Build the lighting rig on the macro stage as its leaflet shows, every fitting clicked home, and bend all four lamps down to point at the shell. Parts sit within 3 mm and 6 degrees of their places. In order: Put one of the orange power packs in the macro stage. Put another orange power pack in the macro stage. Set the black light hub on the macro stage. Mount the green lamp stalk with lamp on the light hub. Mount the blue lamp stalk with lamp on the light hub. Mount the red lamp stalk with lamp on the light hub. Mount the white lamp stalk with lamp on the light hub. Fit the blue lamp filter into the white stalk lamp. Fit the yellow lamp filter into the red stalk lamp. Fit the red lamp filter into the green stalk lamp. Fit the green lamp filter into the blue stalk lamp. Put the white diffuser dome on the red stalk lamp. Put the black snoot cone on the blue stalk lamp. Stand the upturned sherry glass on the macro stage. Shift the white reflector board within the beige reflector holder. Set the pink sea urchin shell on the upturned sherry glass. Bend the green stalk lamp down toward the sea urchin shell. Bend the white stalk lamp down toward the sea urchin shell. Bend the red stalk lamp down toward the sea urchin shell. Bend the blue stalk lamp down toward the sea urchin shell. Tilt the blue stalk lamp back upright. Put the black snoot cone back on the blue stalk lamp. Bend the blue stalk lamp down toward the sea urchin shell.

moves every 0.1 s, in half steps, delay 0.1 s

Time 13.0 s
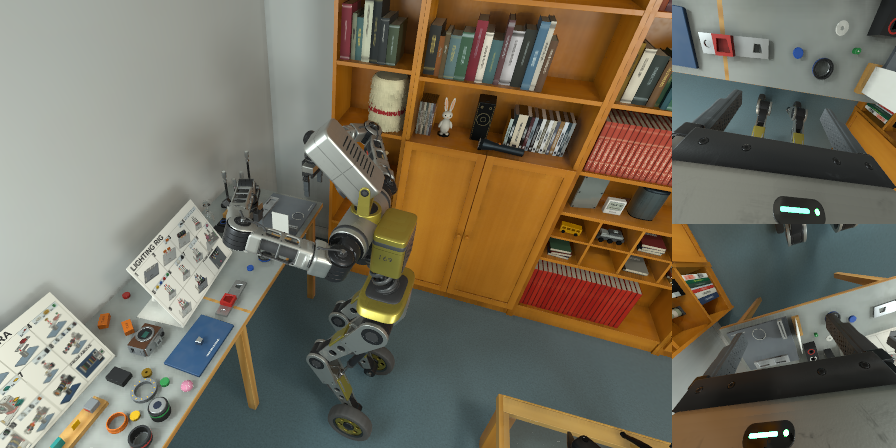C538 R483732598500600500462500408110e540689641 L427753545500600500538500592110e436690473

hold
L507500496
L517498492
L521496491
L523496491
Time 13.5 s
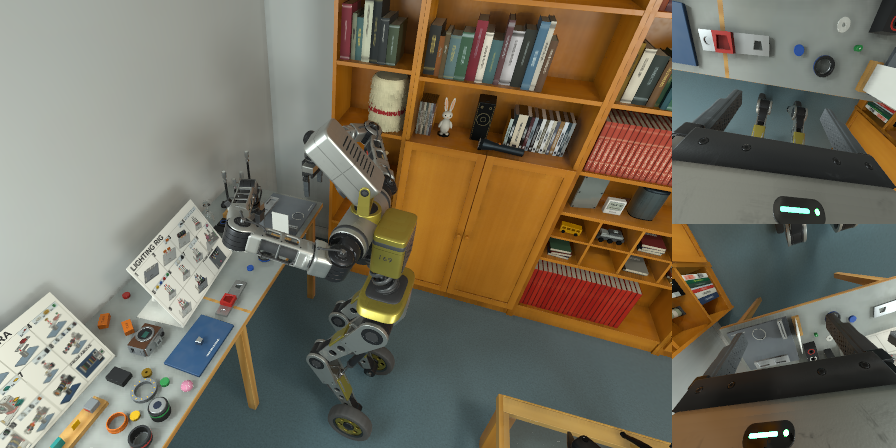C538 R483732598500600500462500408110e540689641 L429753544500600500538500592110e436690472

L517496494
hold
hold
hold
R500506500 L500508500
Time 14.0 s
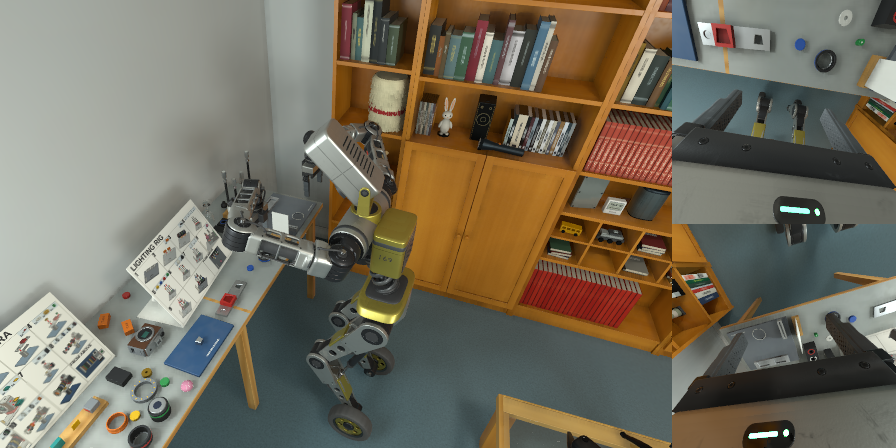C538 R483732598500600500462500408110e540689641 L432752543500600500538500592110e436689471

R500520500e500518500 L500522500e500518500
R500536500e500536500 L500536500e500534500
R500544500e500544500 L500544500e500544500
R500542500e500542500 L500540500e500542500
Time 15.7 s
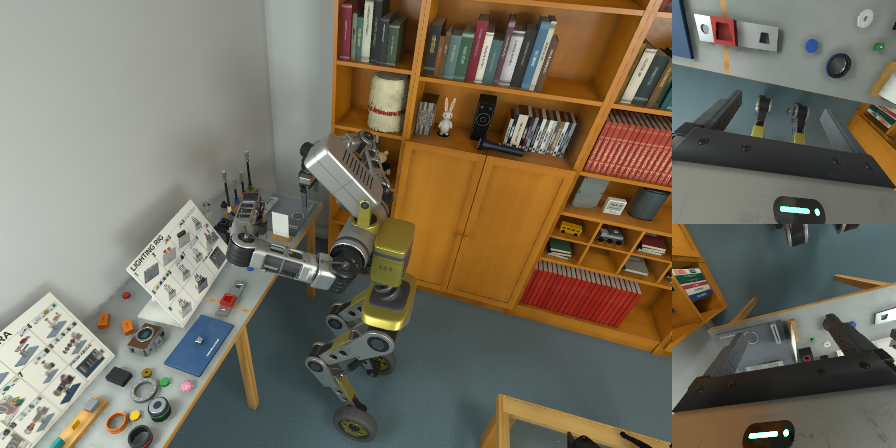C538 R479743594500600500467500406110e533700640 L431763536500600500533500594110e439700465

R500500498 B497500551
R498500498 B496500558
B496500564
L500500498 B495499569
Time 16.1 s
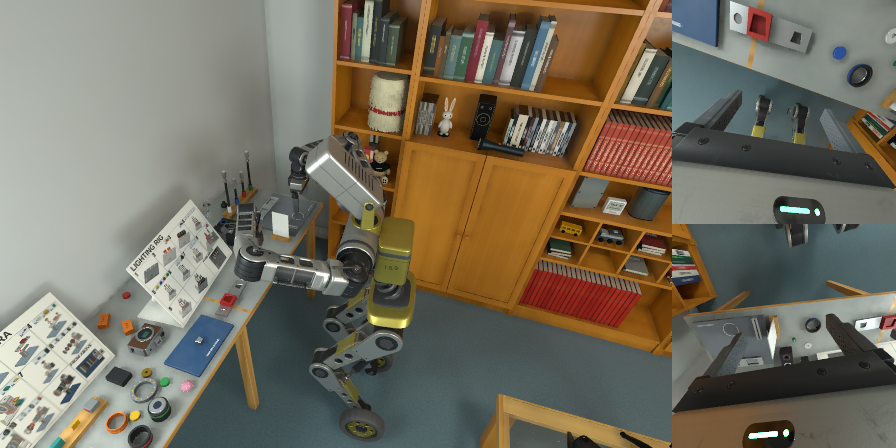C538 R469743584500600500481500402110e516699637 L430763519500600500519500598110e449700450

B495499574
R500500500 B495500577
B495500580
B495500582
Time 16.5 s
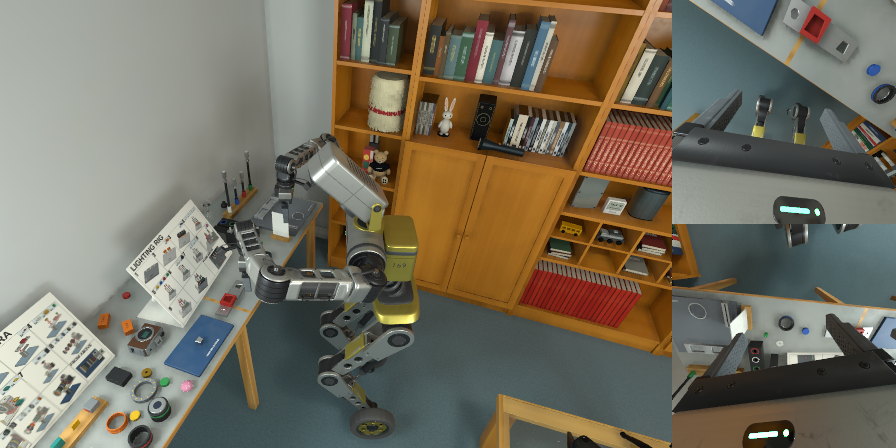C538 R457743566500600500503500400110e492699629 L434763495500600500497500600110e467700431

B494499584
B494499584
B494500584
B495500582
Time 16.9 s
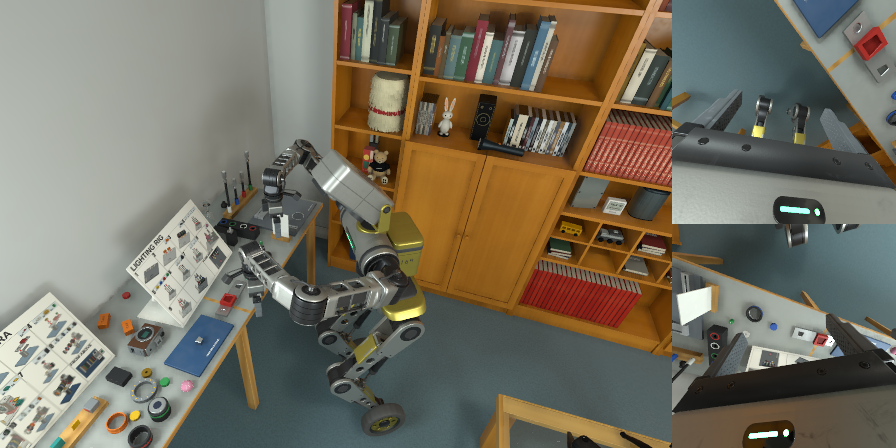C538 R449743544500600500528500404110e467699613 L444763469500600500472500596110e492700415

B495500579
B495499576
B495499573
B496500568
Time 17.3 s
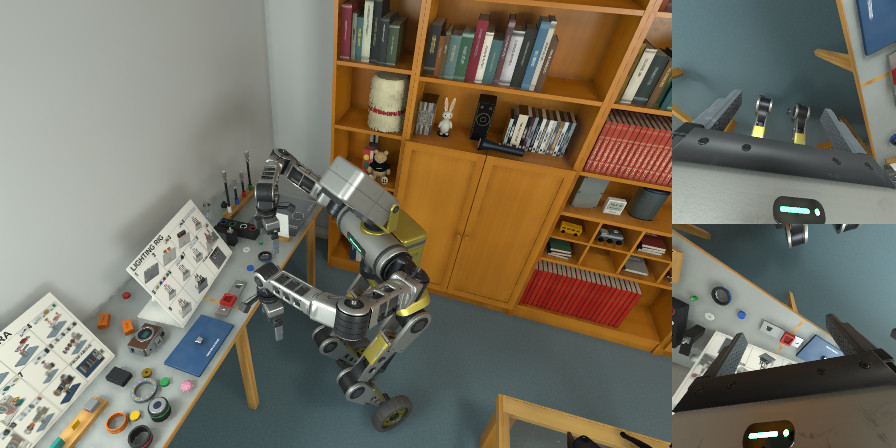C538 R447743521500600500550500413110e448699592 L460763447500600500450500587110e519700406

B496500562
B496500556
B497500550
B497500542
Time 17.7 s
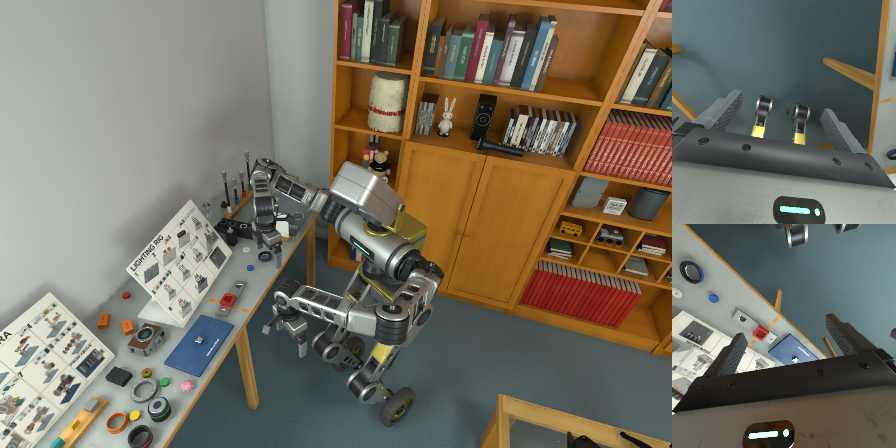C538 R449743503500600500565500424110e437699573 L476763433500600500435500576110e541700404

L498500501 B498500534
R500500503 B498500527
B499500519
B499500510
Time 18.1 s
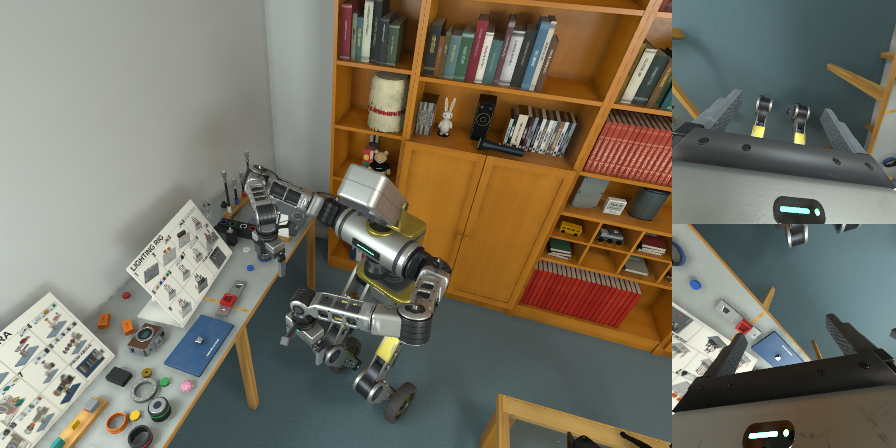C538 R452743493500600500573500432110e432699561 L486763426500600500427500568110e554700404

L498500501 B502500503
B507500500
B515500499
B524500500
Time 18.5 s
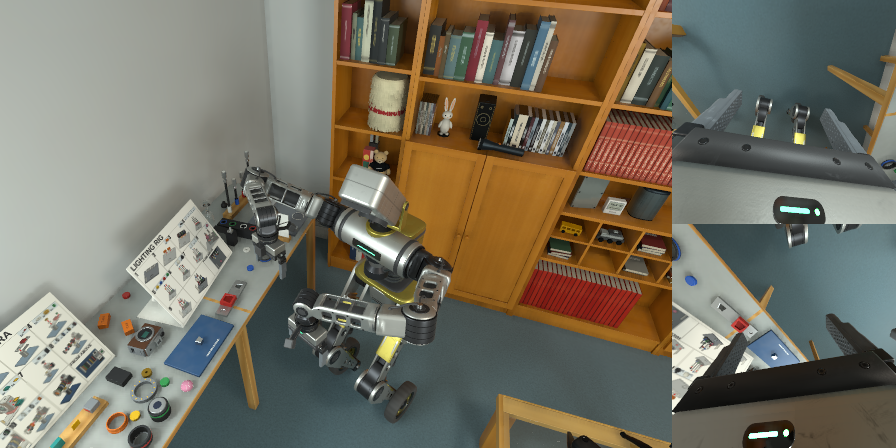C538 R452743491500600500574500433110e431699559 L487763425500600500426500567110e555700404

B532500501
B539500501
B546500501
B552500501
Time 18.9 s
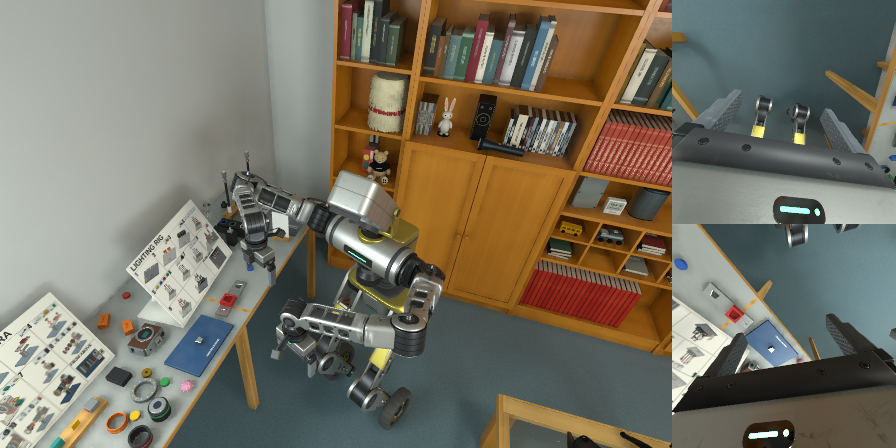C538 R443743481500600500574500433110e422699549 L478763415500600500426500567110e547700394

B558500501
B562500501
B566500501
B569500501
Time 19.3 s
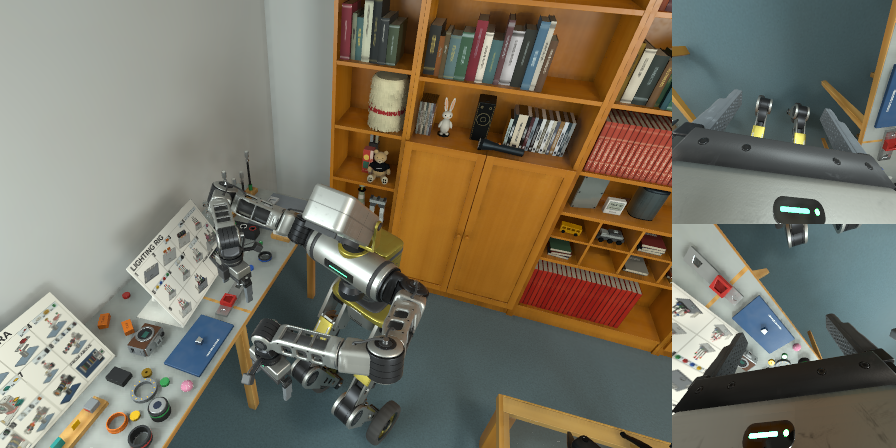C538 R427743463500600500574500433110e406699531 L462763397500600500426500567110e531700377

B571500501
B572500502
B572500502
B571500501
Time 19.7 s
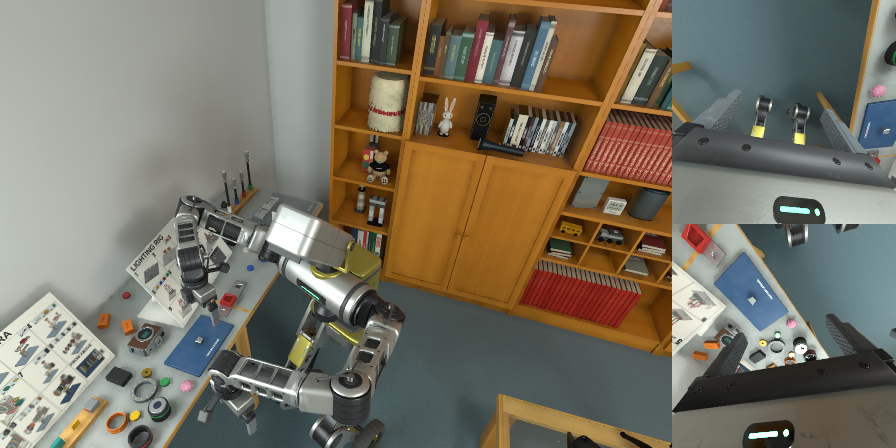C538 R407743440500600500575500434110e385699508 L442763374500600500425500567110e511700354

B569500501
B566500501
B563500501
B558500501
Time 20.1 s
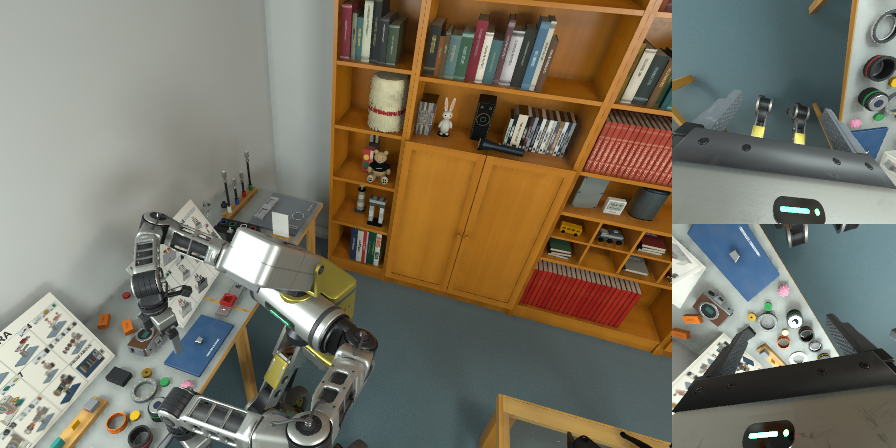C538 R387743417500600500575500434110e365699485 L423763352500600500425500566110e492700332

B553500501
R501500502 B547500501
B540500501
B533500501
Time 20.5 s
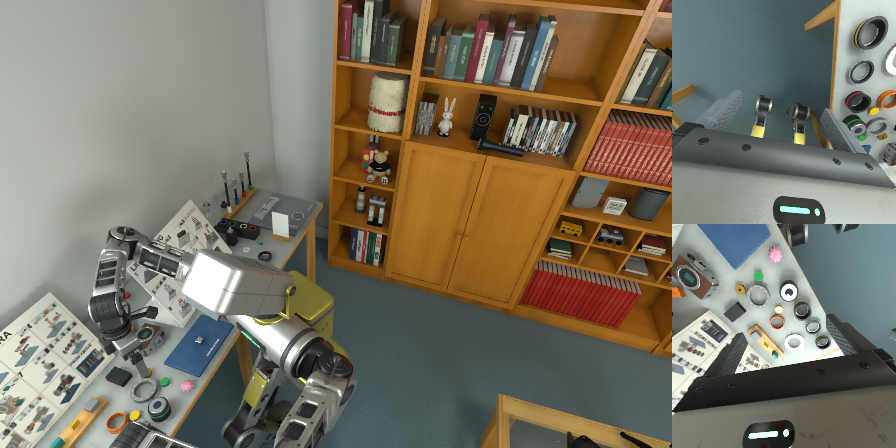C538 R372743400500600500575500434110e350699467 L408763334500600500425500566110e477700314

B526500500
B518500500
B509500500
B502500499
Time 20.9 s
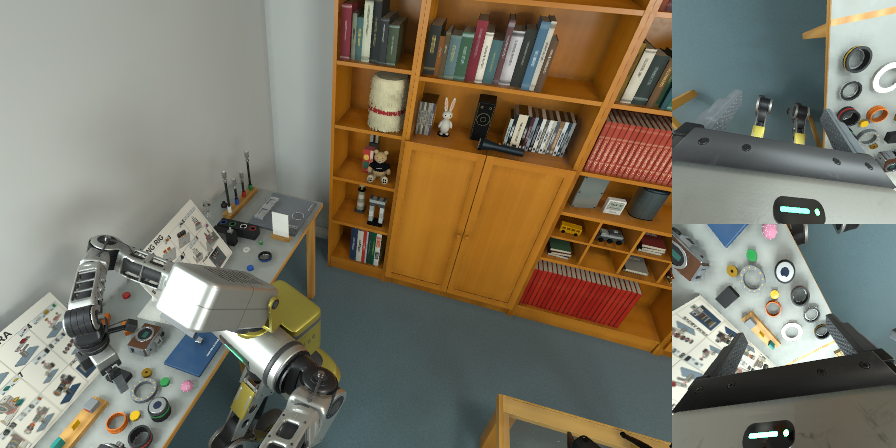C538 R364743391500600500575500434110e342700459 L400763325500600500425500566110e469700306

B500500493
B501500486
B502500478
R498500501 B503500471
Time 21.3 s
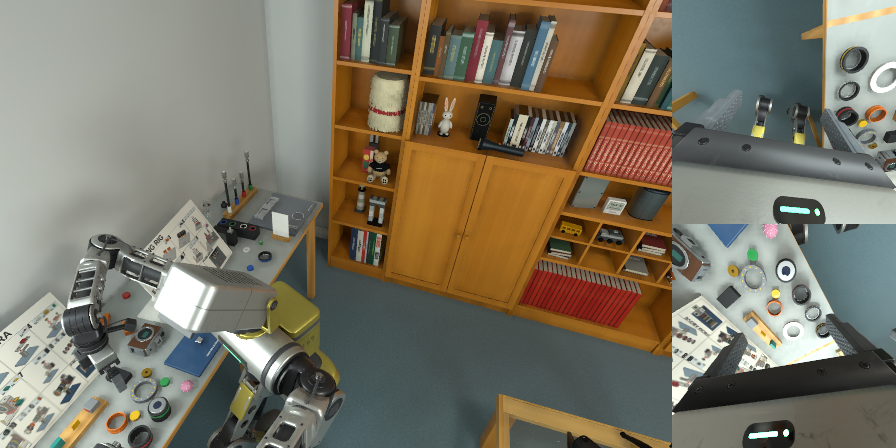C538 R363743392500600500574500433110e342700460 L398763326500600500426500567110e466700305

B503500464
L498500501 B504500457
B504500450
B504500444
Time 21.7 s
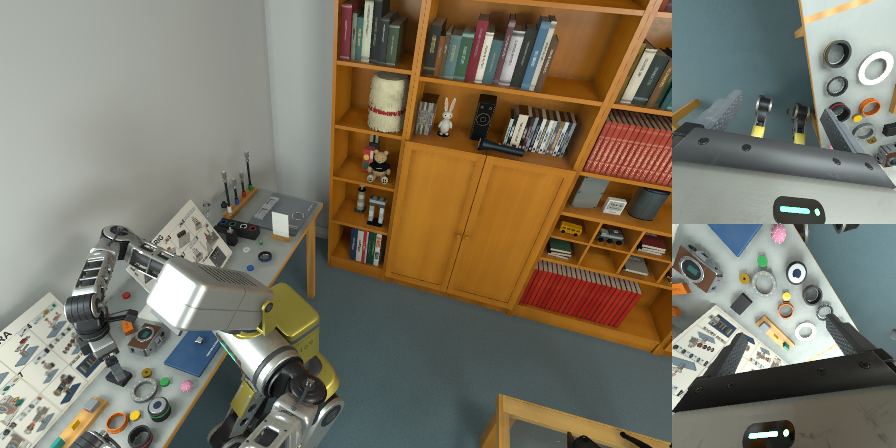C538 R360743402500600500567500425110e347700472 L388763332500600500433500575110e454700304

B504500439
R501500501 B505500434
B506500430
L499500502 B506499426
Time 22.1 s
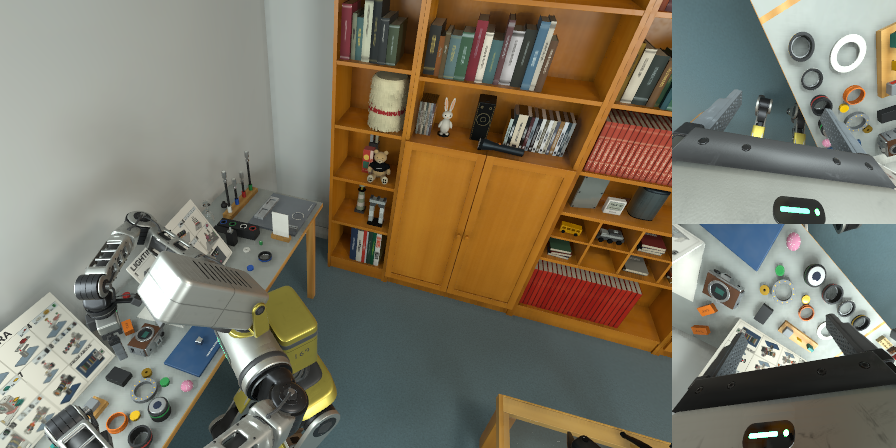C538 R358743419500600500552500415110e357700490 L372763345500600500448500585110e432700306

B506499422
R499500502 B506499419
B506500417
B506500416
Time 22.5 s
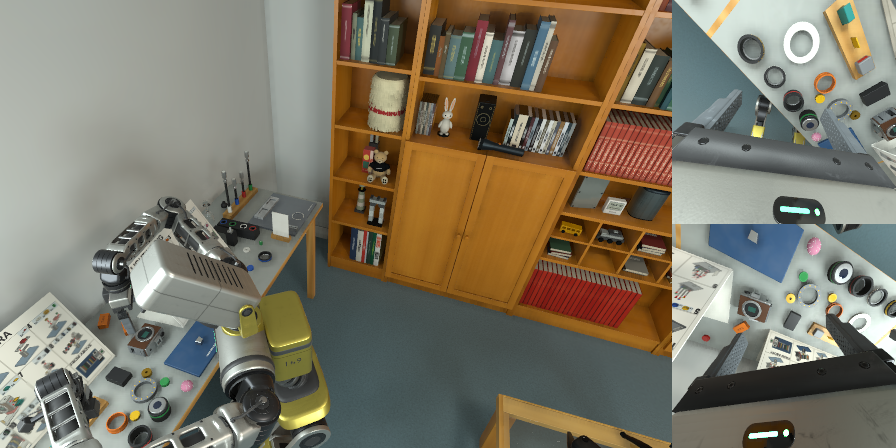C538 R359743441500600500531500405110e374700511 L356763366500600500469500595110e405700314

B506500415
B506499415
B507499415
B507499417
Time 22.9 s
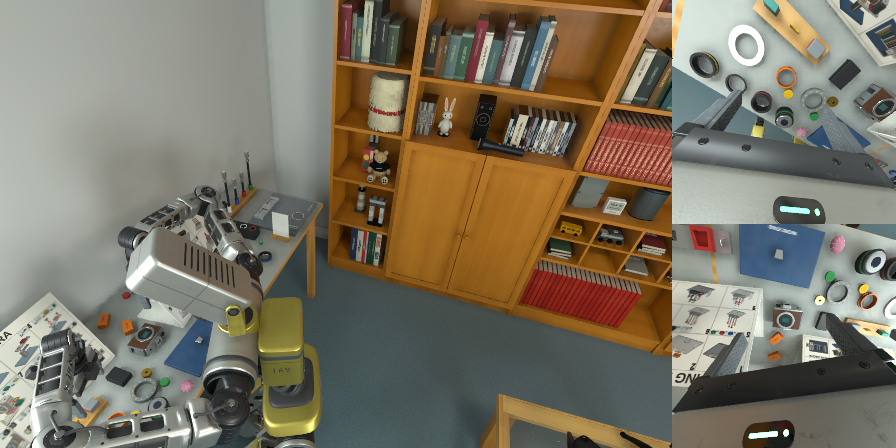C538 R366743464500600500506500400110e399700527 L345763392500600500494500600110e379700330

B506500419
B505500422
B505500425
B506499428
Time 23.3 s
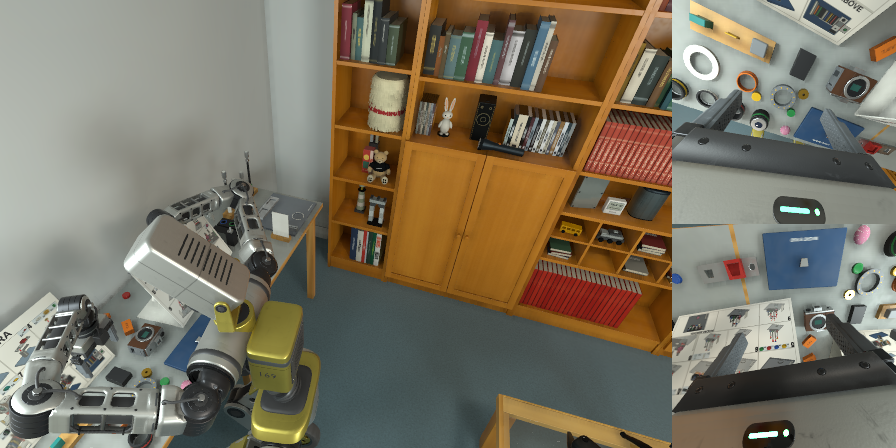C538 R378743484500600500482500402110e425700537 L340763419500600500518500598110e359700350

B506500433
B505500438
L500500498 B504500444
B503499450
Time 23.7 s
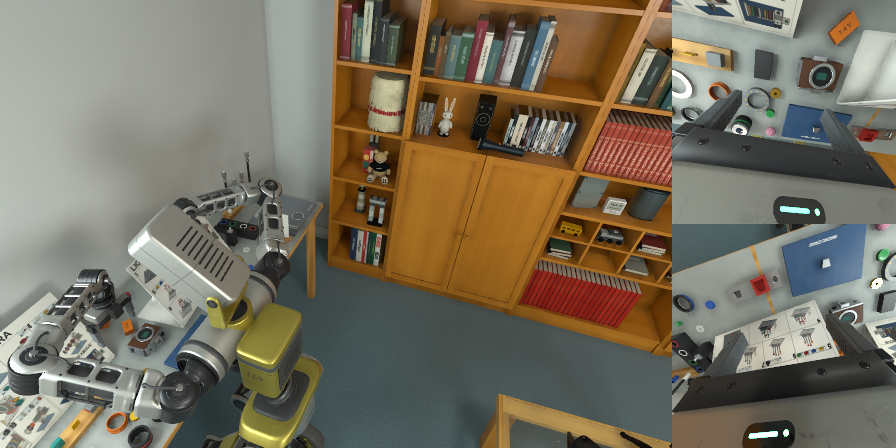C538 R392743498500600500463500407110e448700541 L341763442500600500538500593110e345700371

B503500456
R499500498 B503500463
L499500498 B503500470
B502500477
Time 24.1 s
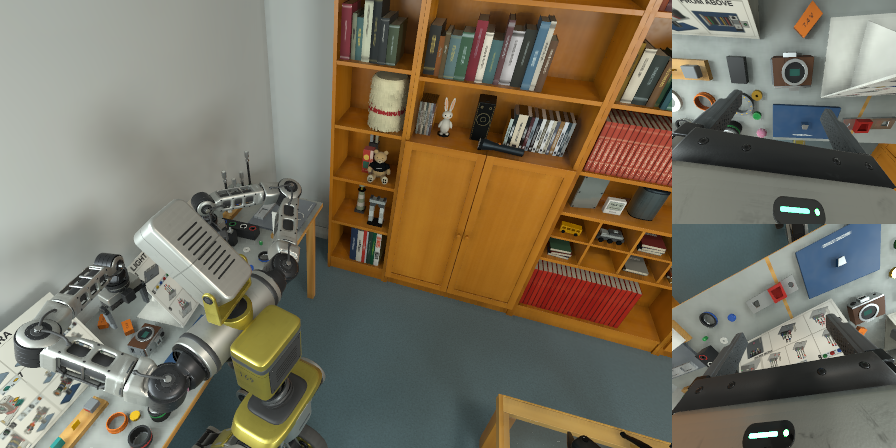C538 R402743505500600500450500413110e464700540 L345763457500600500550500587110e339700386

B501500484
R499500498 L499500498 B500500492
hold
hold
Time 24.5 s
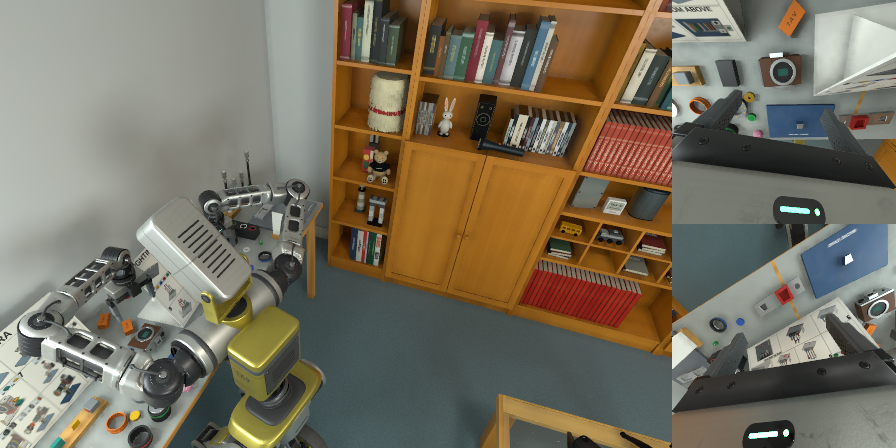C538 R406743507500600500446500416110e470700540 L347763462500600500554500584110e337700391

hold
hold
L495480498503488501460
L488462497504472500460
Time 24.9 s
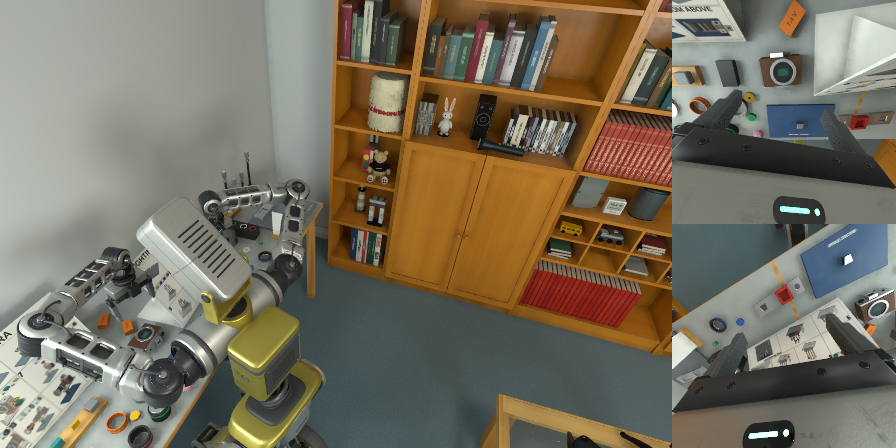C538 R406743507500600500446500416110e470700539 L346763462500600500553500585110e337700391

L481464495506456499460
L474478496507444501475
L472488495509438501500
L471492493510438498500
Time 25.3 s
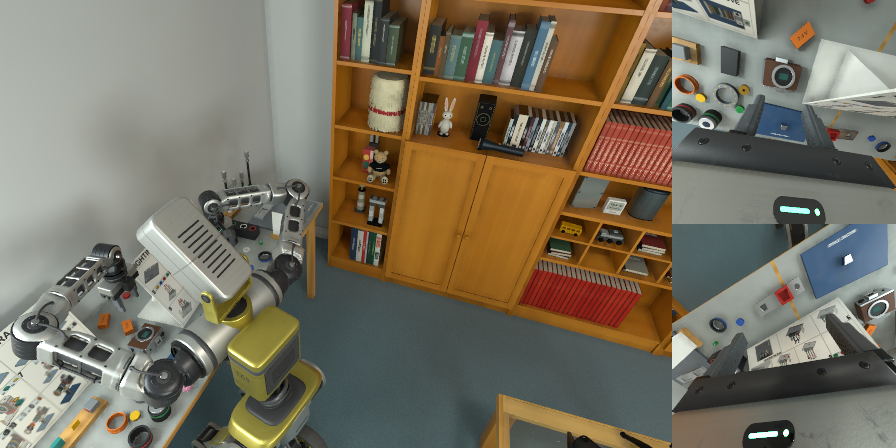C538 R406743507500600500446500416110e470700539 L342756461499600505521496598052e338697387

L470496495510438498500e500492480
L467500499510438498500e501492482
L463504505511440495500e499498487
L455514511511440495500
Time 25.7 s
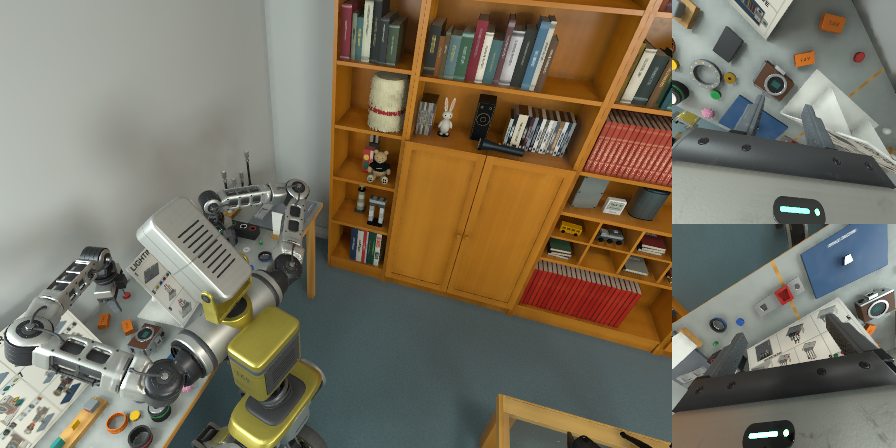C538 R406743507500600500446500416110e470700539 L335756460497599511475488596052e338695383

L439530526510438493500
L427544542510438493500
L417552550512440493500
L415554551512440493500
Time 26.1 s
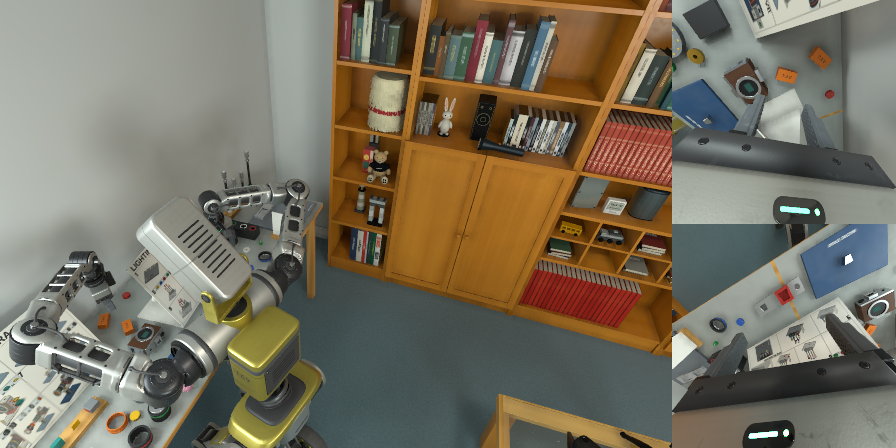C538 R406743507500600500446500416110e470700540 L321763467495598517435484574052e337699386

L415554551513440490500
L418554552513440490500
L426554546513440490500
L442554538515440489500
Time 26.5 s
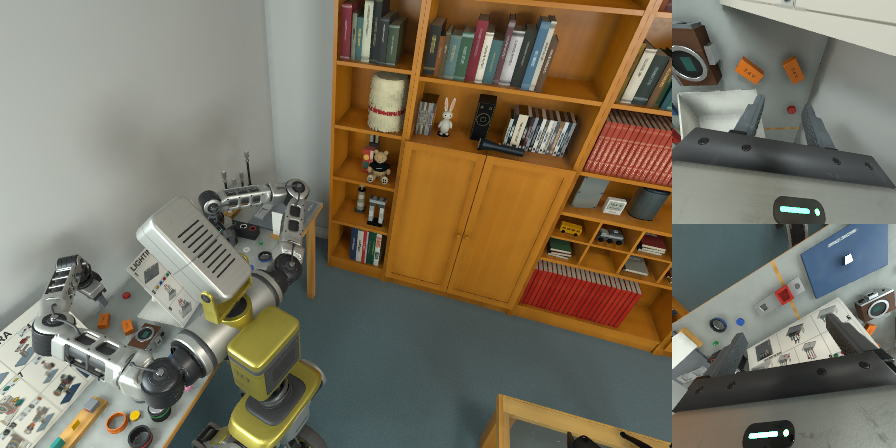C538 R406743507500600500446500416110e470700540 L304774478494597523408485537052e337710398

L463554525514440487500
L480554515514442487500
L492554508514444487500
L497554503513448486500
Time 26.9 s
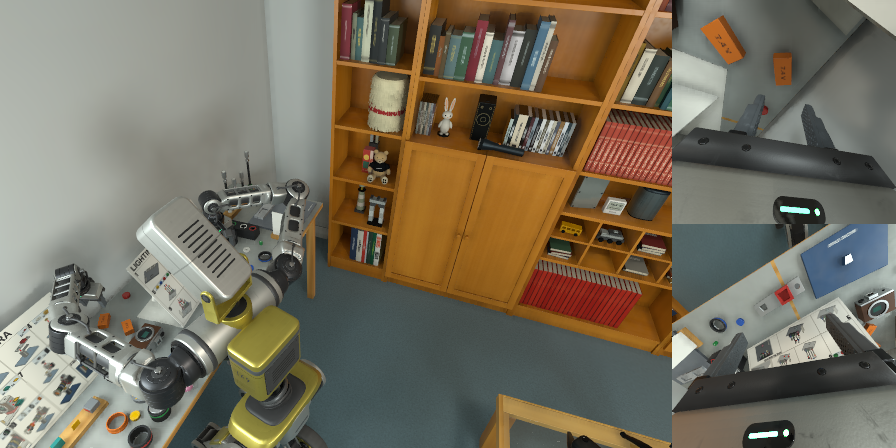C538 R406743507500600500446500416110e470700540 L297786482491595530400493493052e338720406

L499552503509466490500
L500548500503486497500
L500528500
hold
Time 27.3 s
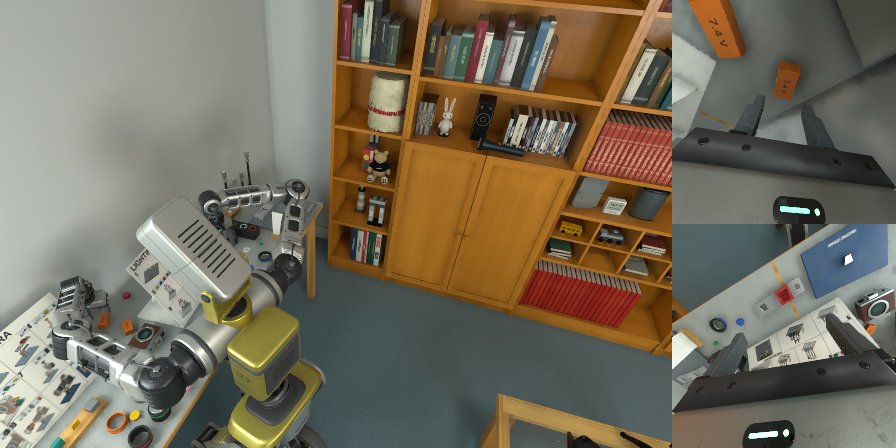C538 R406743507500600500446500416110e470700540 L296796482491594532404500472052e338725405

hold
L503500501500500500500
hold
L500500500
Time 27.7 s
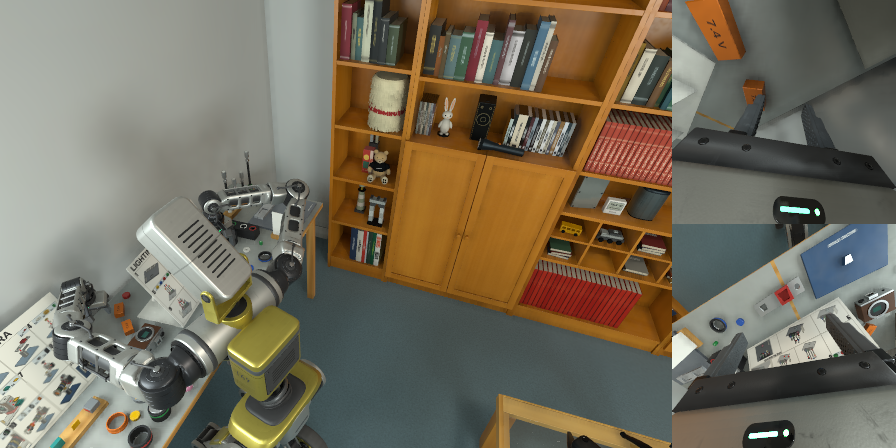C538 R406743507500600500446500416110e470700540 L297797483490594532404500472052e338726405

L503498501
L517494510500496500500e501482502
L534488525500490500500
L539480546500486500500
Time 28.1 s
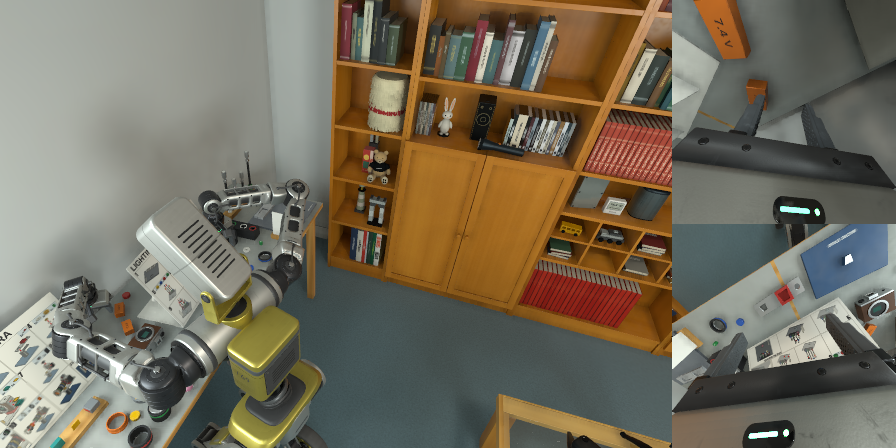C538 R406743507500600500446500416110e470700540 L299796484490594532405500470052e338725405

L531482558500484500500
L518502547500488500500
L506524525500494500500
L499524509
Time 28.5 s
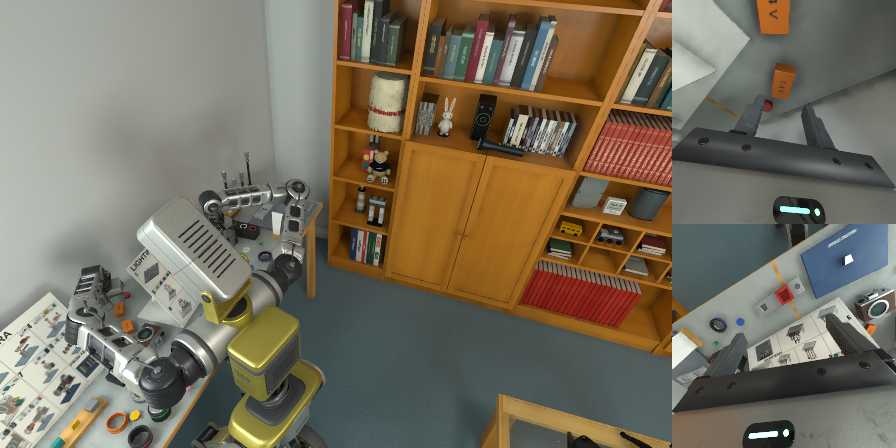C538 R406743507500600500446500416110e470700539 L305795494487594531408500461052e343723414

hold
hold
hold
L502520504500496500500
L506540508502494499500
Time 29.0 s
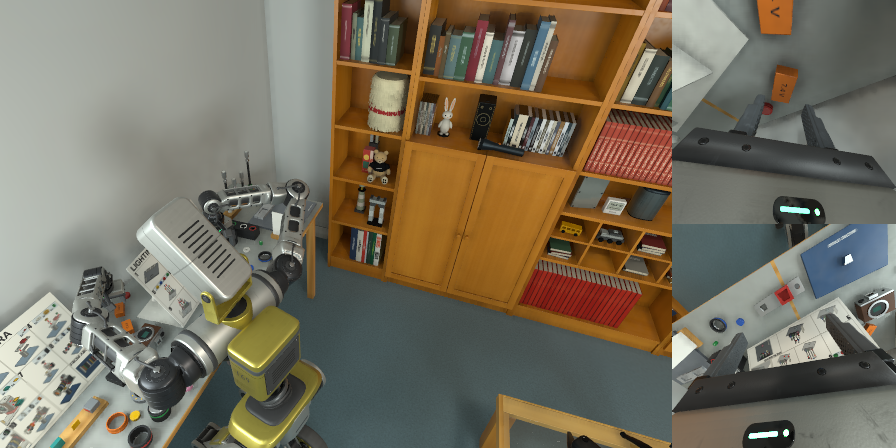C538 R406743507500600500446500416110e470700539 L304797495487594531408500461052e344726416

L506546508
L501534502
L500518500
hold
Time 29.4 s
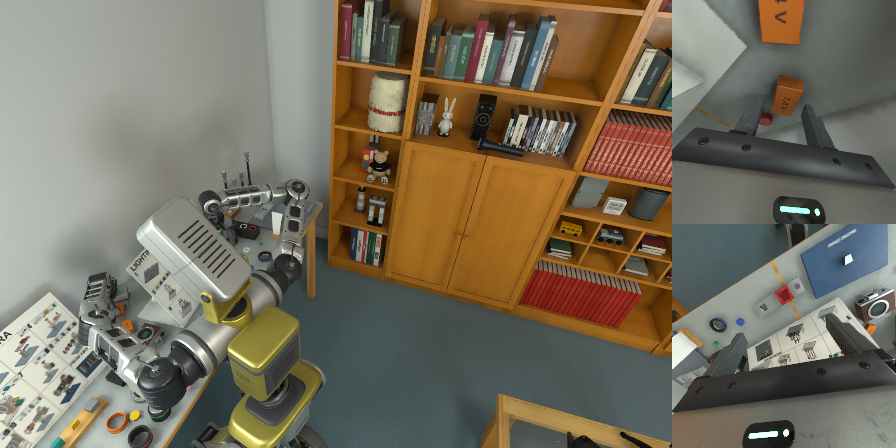C538 R406743507500600500446500416110e470700539 L305805496486594531409501458052e346731418

hold
L500500500500500500460
L500500500500500500460
L500500500500500500460
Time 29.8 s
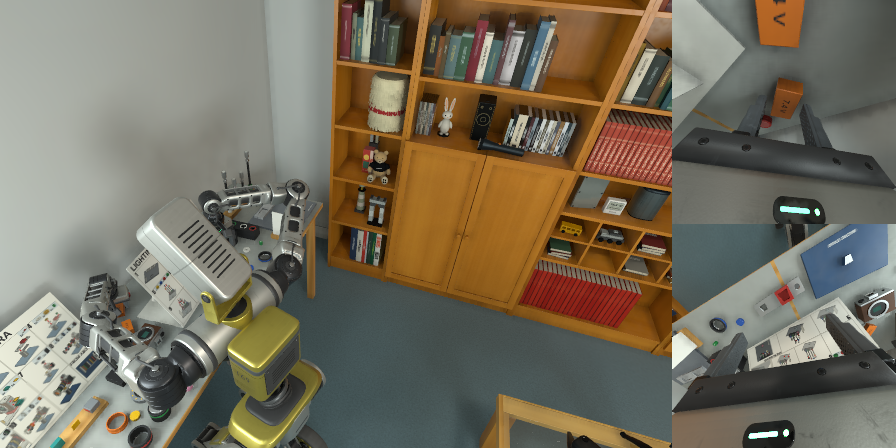C538 R406743507500600500446500416110e470700539 L305805496486594532409500458033e346732418

L500500500500500500490
L501496497498500501490
L504478490498502501490
L510458476498504501500
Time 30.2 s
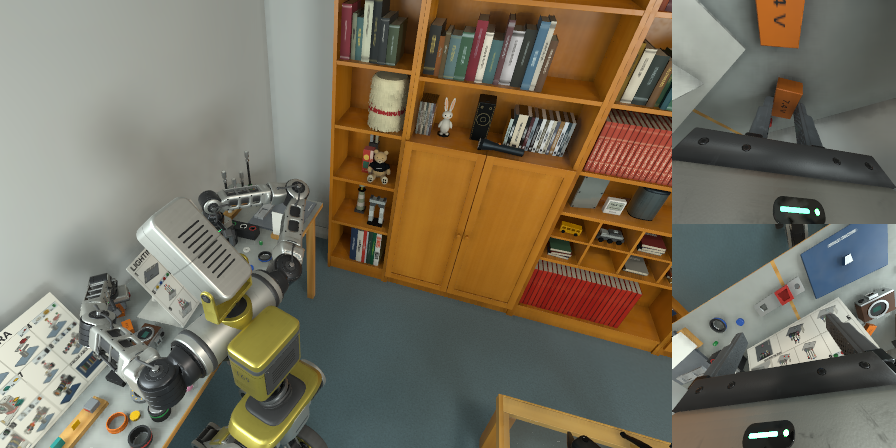C538 R406743507500600500446500416110e470700539 L306805495486594531409500459030e346731418

L519444453494510501500
L532442428489514500500
L538442415487516499500
L539442414487518499500
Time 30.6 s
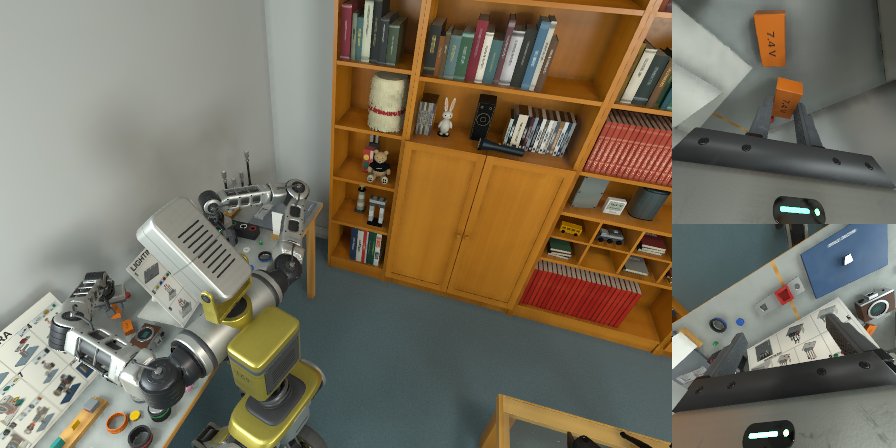C538 R406743507500600500446500416110e470700539 L310793484487595527406497466030e339718406

L538442415487518499500e488434427
L538442415488518498500e495438426
L538442415488518497500
L538442415486518497500
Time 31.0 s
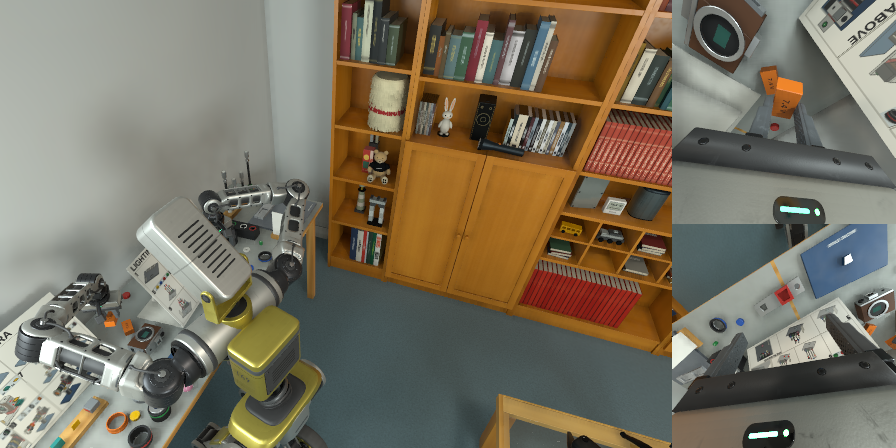C538 R406743507500600500446500416110e470700540 L318781466490597521402495479030e336704390

L538440415486520497500
L538440415488520497500
L538442415488518497500
L538442415488518497500
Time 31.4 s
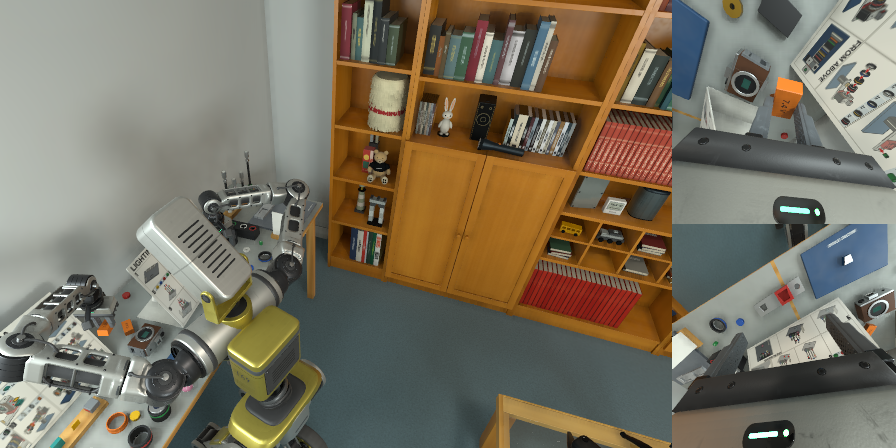C538 R406743507500600500446500416110e470700540 L326769447494599513400495493030e337696373

L538440415488518497500
L538440415488518497500e525480426
L538440415490520496500e529484431
L535442418490518496500
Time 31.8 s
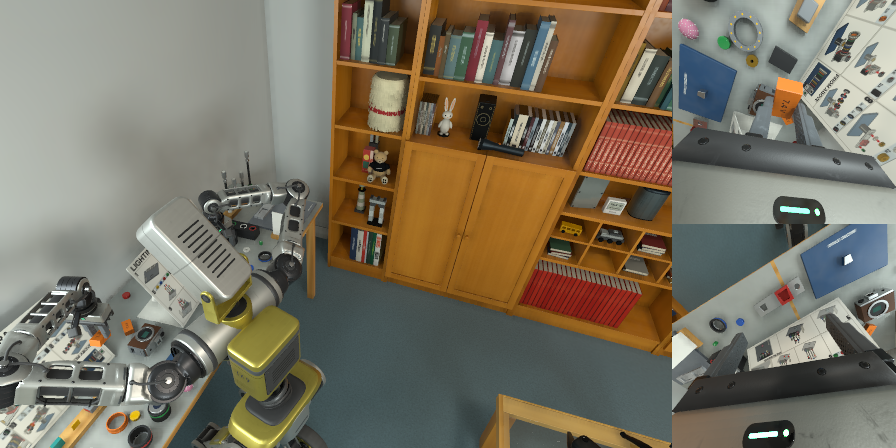C538 R406743507500600500446500416110e470700540 L334756429497600506400497506030e342691357

L529452429490516496500
L521464448492512497500
L512480473495506498500
L505492491
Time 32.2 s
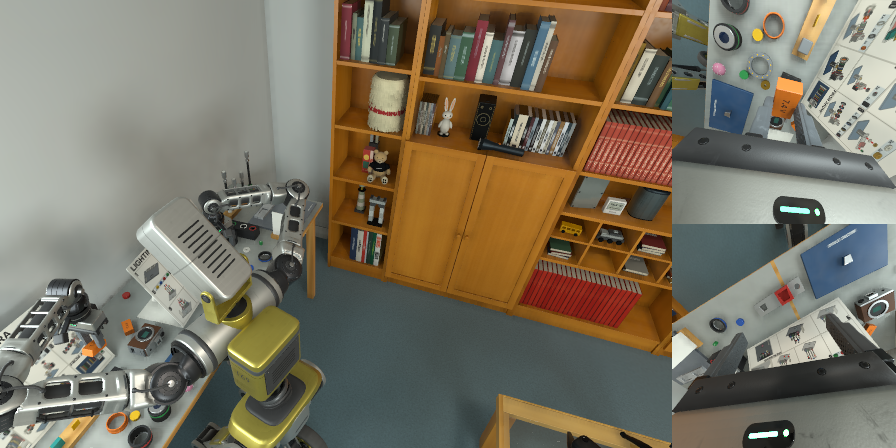C538 R406743507500600500446500416110e470700539 L340747416499600501401499516030e347691344

hold
hold
R500494500501516502460
R498490501503534503460
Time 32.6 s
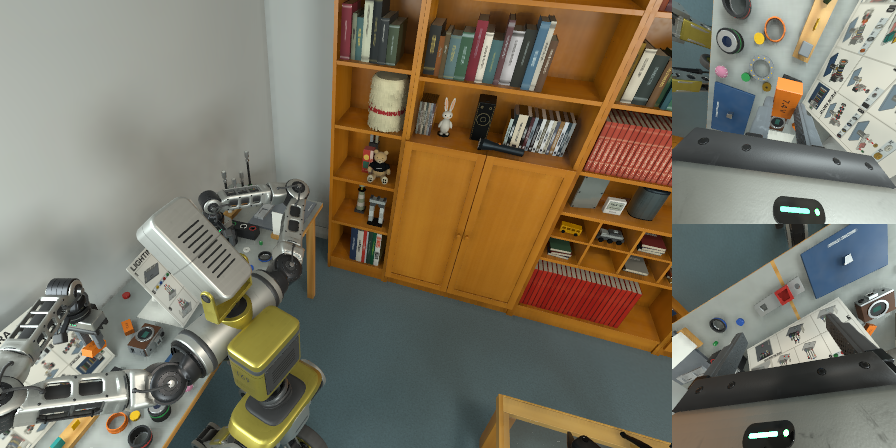C538 R406743507500600500445500416110e470700540 L340747416500600500401500517030e347691344

R496486502503550503460
R488484503503558503472
R469486504502560506500
R446492506502560506500e460472489
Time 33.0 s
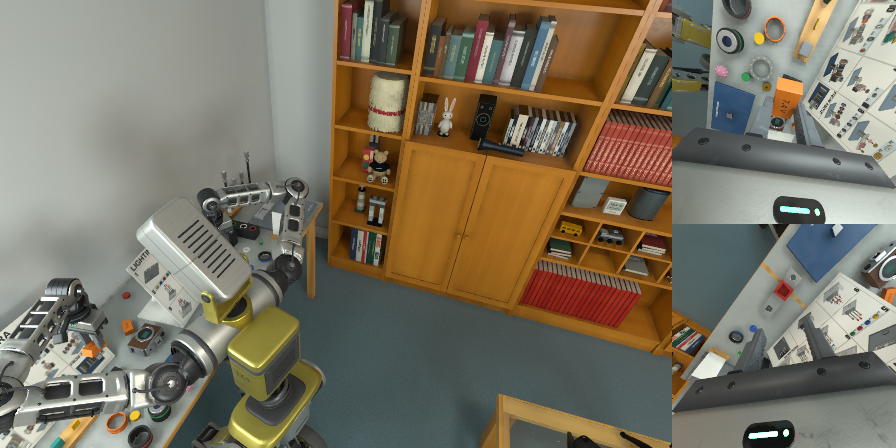C538 R404740508498600503418500443053e469698539 L340747416500600500401500517030e347691344

R418498507502558506500e437466484
R397502509503556507500
R389504510503556507500
R389504510503556507500
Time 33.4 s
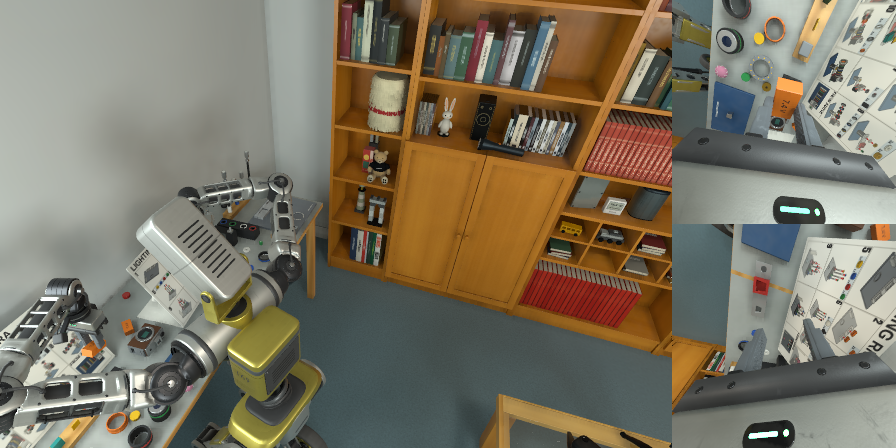C538 R386740509496600506402497482053e456692536 L340747416500600500401500517030e347691344

R389504504502556510500
R389502495502558510500e411486455
R393498483500560511500e414484445
R399494471501560513500e416490440 L499500498
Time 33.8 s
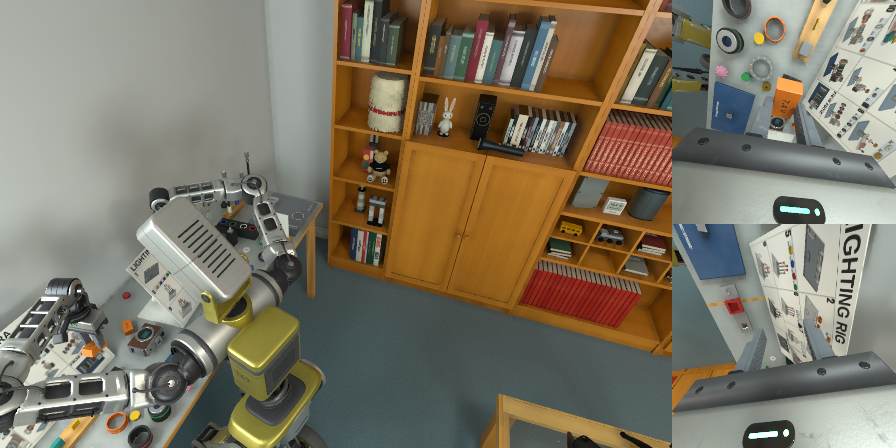C538 R362740509494599510403491525053e437689528 L340747416500600500401500517030e347691344

R406490457501560513500
R412488446501562513500
R417484433499562513500
R423482426499560513500
